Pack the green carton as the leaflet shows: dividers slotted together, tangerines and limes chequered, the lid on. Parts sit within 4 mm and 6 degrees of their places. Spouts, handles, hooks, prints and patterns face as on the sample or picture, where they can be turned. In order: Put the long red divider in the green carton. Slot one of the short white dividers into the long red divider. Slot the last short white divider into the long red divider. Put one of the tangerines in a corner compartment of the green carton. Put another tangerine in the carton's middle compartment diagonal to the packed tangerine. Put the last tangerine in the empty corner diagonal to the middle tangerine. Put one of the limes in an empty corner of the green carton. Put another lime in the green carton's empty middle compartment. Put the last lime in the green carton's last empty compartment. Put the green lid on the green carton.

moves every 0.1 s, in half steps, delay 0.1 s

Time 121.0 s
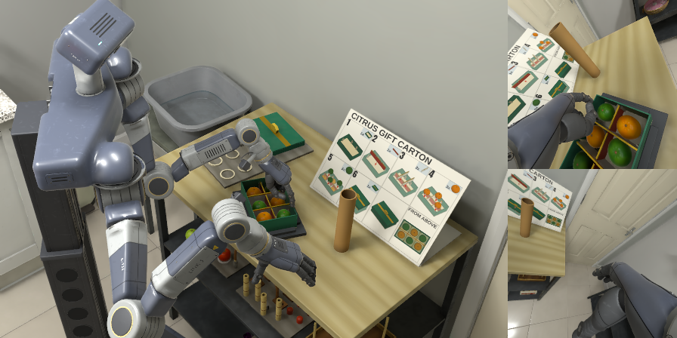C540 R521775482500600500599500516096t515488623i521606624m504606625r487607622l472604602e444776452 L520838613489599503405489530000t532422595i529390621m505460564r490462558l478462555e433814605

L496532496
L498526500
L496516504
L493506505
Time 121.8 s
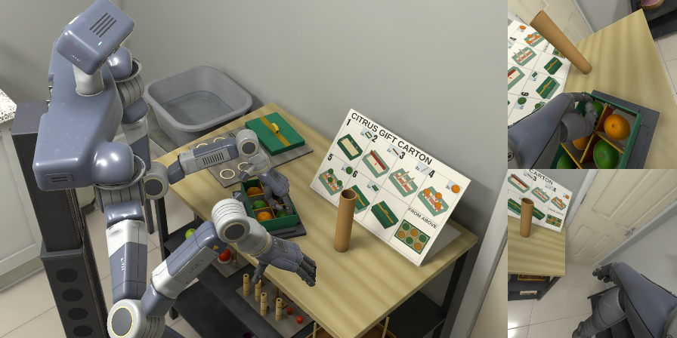C540 R521775482500600500599500516096t515488623i521606624m504606625r487607622l472604602e444776452 L519846611487599504406487530000t532422595i529388621m505460564r490462558l478462555e430815607

L489468505
L471466509i500499500
L452476515
L440490520
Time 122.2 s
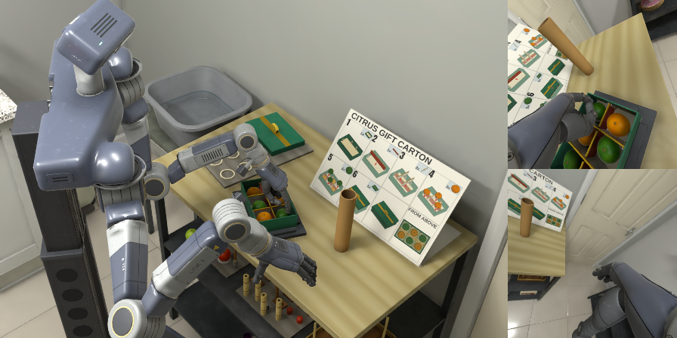C540 R521776482500600500599500516096t515488623i521606624m504606625r487607622l472604602e444776452 L517840612487599504406486530000t532422595i528391622m505460564r490462558l478462555e430815606

L435498522
L440500520
L454508515
L473522509
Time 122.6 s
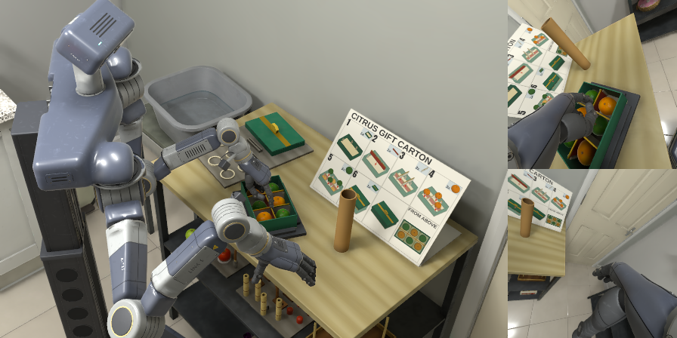C540 R521775483500600500599500516096t515488623i521606624m504606625r487607622l472604602e444776452 L503839616487599504406486530000t532422595i528390622m505460564r490462558l478462555e418818613

L489526505
L496524502
L496516500
L496506496
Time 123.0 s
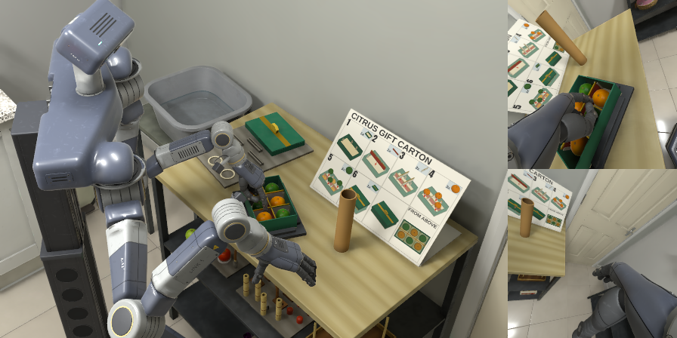C540 R521775483500600500599500516096t515488623i521606624m504606625r487607622l472604602e444776452 L500844617487599504406486530000t532422595i528390622m505460564r490462558l478462555e413818617

L496502496
L496500496i501500500
L496500496
L496498500i501501500
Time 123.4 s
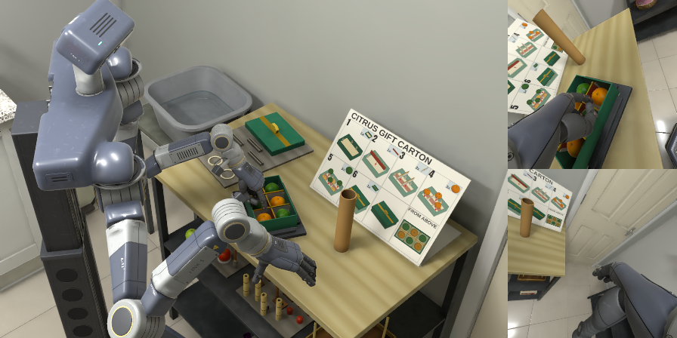C540 R521775483500600500599500516096t515488623i521606624m504606625r487607622l472604602e444776452 L500845616487599504406486530000t532422595i528389621m505460564r490462558l478462555e412818618

L498490502i500500499
L498478504i500501500
L493472511
L486474523
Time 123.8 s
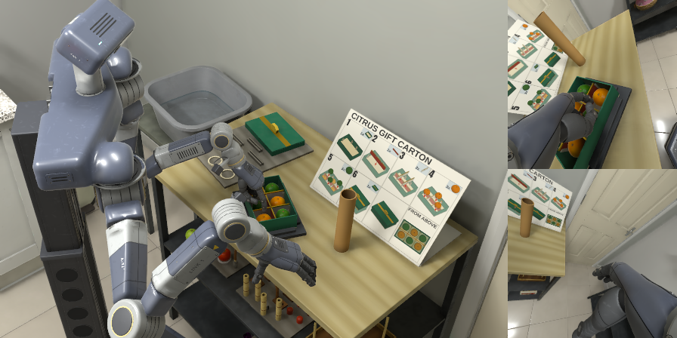C540 R521775483500600500599500516096t515488623i521606624m504606625r487607622l472604602e444776452 L500842616487599504406486530000t532422595i529390621m505460564r490462558l478462555e413818617

L483490526
L486512521
L491522511
L495520506
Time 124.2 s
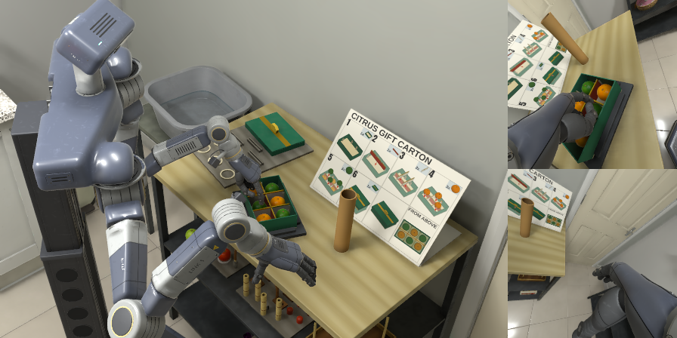C540 R521775482500600500599500516096t515488623i521606624m504606625r487607622l472604602e444776452 L497840620487599504406486530000t532422595i529391621m505460564r490462558l478462555e411818618

L498514502
L496506504
L493502507
Li499500500
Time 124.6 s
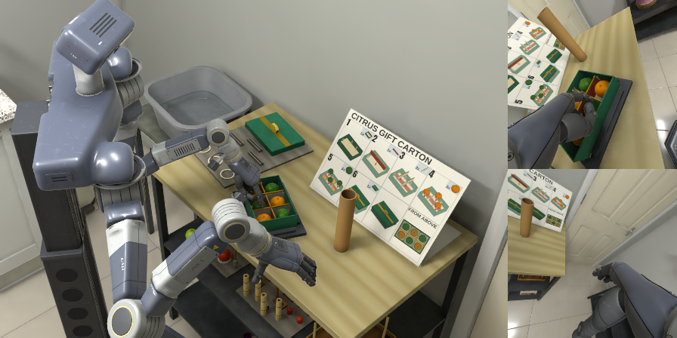C540 R521775482500600500599500516096t515488623i521606624m504606625r487607622l472604602e444776452 L497844621487599504406486530000t532422595i529390621m505460564r490462558l478462555e409818620

L495500508
L495500510
hold
hold
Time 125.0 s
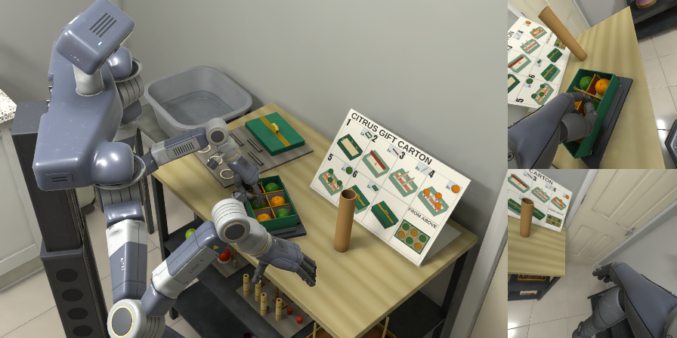C540 R521775483500600500599500516096t515488623i521606624m504606625r487607622l472604602e444776452 L496844622487599504406486530000t532422595i529389621m505460564r490462558l478462555e409818620

L498492502
L498476502
L498470518
L499480546
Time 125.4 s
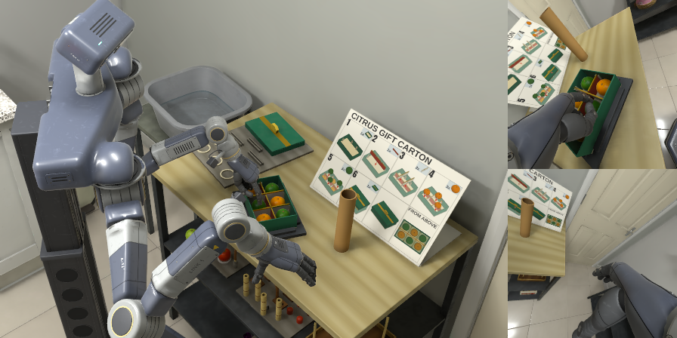C540 R521775483500600500599500516096t515488623i521606624m504606625r487607622l472604602e444776452 L496841623487599504406486530000t532422595i528390621m505460564r490462558l478462555e410818619

L499492564
L501500566
L501510552
L497526528
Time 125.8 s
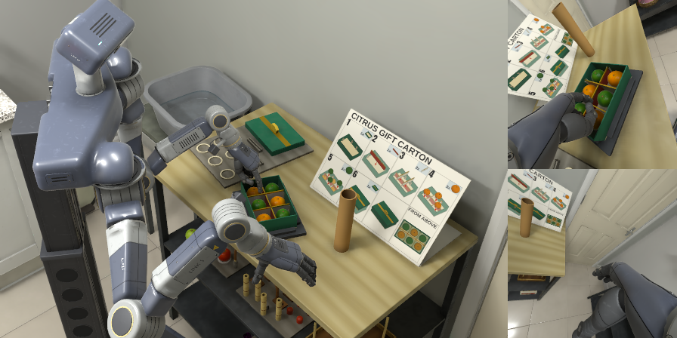C540 R521775483500600500599500516096t515488623i521606624m504606625r487607622l472604602e444776452 L496839635487599504406486530000t532422595i528390621m505460564r490462558l478462555e417818615

L497532510
L498528504
L496518502
hold
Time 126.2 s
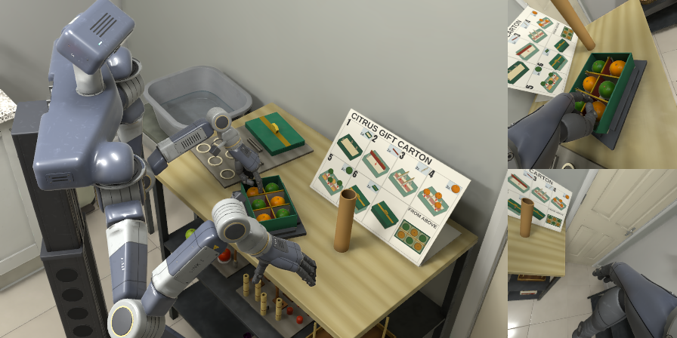C540 R521775483500600500599500516096t515488623i521606624m504606625r487607622l472604602e444776452 L496845638487599504406486530000t532422595i528390621m505460564r490462558l478462555e416818616

L494504503i501501501
hold
Li500503501
L496502502i500503501
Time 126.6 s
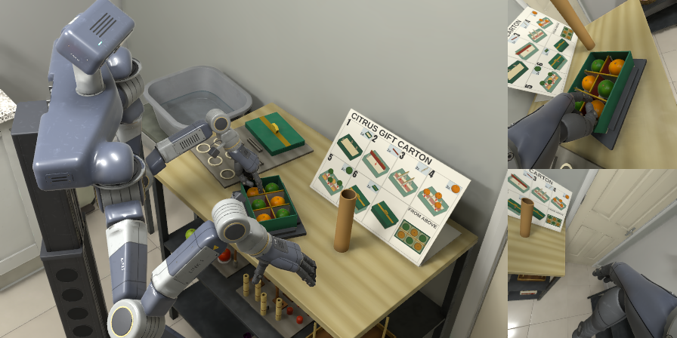C540 R521775482500600500599500516096t515488623i521606624m504606625r487607622l472604602e444776452 L496846638487599504406487530000t532422595i529387621m505460564r490462558l478462555e415818617

hold
Li500503501
Li500504501
hold
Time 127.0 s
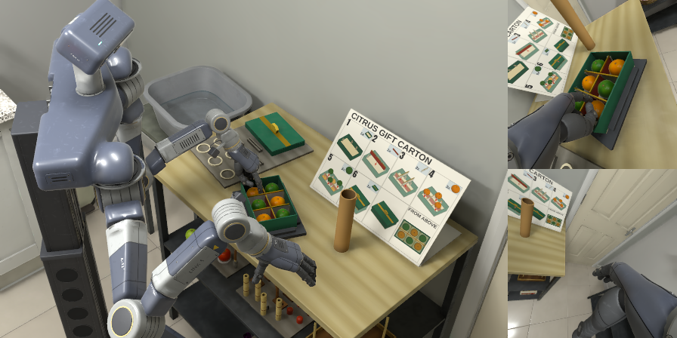C540 R521775483500600500599500516096t515488623i521606624m504606625r487607622l472604602e444776452 L496846638487599504405487530000t532422595i529388621m505460564r490462558l478462555e414818617

L494502503
Li500503501
hold
L496490502i499504502
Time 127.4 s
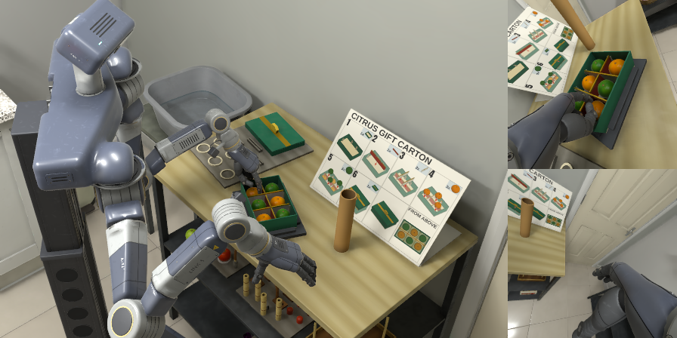C540 R521775482500600500599500516096t515488623i521606624m504606625r487607622l472604602e444776452 L496846638487599504405487530000t532422595i529390621m505460564r490462558l478462555e414818617

L496474502
L501458510500496500500i500500501e538496478
L506444521500490498500i500497499
L510448537500486498500
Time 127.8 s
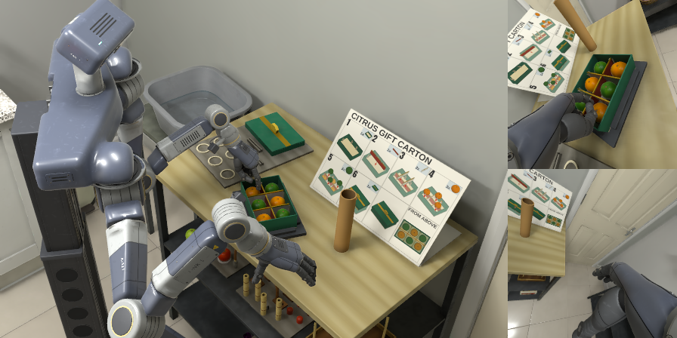C540 R521775483500600500599500516096t515488623i521606624m504606625r487607622l472604602e444776452 L496840639487599504405487529000t532422595i528393623m505460564r490462558l478462555e418818614

L516466560500484498500i500498499
L517482566500486498500
L514488560500488498500
L510492539500492498500
